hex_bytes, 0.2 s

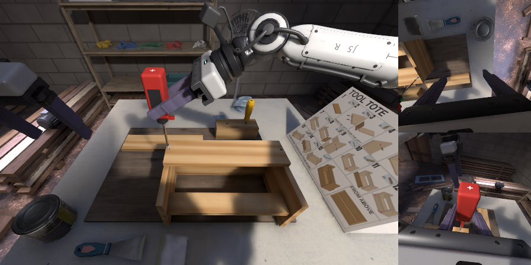R -101 201 304, -83 55 1, 1 -1 100, 42. L -326 241 259, 0 97 26, -100 0 1, 112. Base. Head 0 43. Camera 530, 0 68 73, 100 0 0

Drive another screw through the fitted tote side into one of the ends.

8038097F280680C7FFBFE80080080080080080020F800800800800800
